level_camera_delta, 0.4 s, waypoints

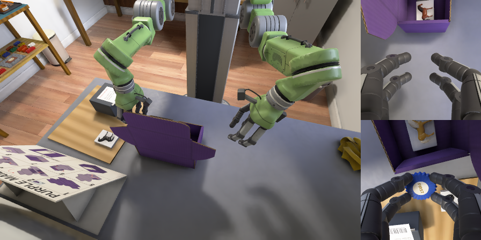R -183 527 405, 0 100 0, -48 0 -87, 25, tips 19 -20 146, 18 21 146, -18 24 146, -18 -25 146. L 153 476 296, -42 91 -2, 26 14 95, 30, tips 18 23 146, 18 -23 146, -18 -23 146, -18 23 146. Base. Camera 645, -3 81 59, 100 4 0

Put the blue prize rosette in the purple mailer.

R615513452500474500485t500503499i500495498m500491497r500509497 L500500500t500500500i500500500m500500500r500501500 B500500500
